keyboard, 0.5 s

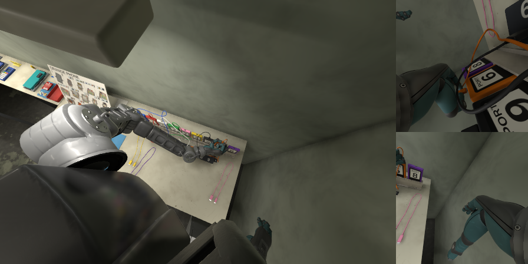R 231 713 -212, -1 100 -1, 80 1 60, 96, tips 15 -12 123, 21 106 124, 4 106 125, -13 107 122. L 151 797 208, 62 15 77, -78 4 62, 0, tips 15 -37 105, 18 -57 109, 7 -45 63, -10 -43 55. Base. Camera 970, 0 95 31, 100 0 0

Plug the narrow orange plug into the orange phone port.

L> a2 s1 i4 q8 l2
